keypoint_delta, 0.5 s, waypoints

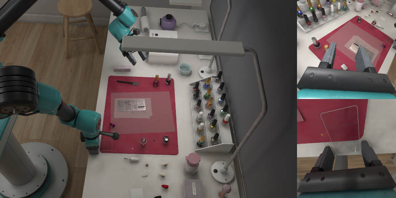R -174 1124 577, 0 100 -1, 11 -1 -99, 66. L 11 964 954, 55 37 -75, -81 0 -59, 48. Camera 1136, 5 80 60, 100 -6 0

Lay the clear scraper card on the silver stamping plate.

R501501499502500485498501516 L500500500
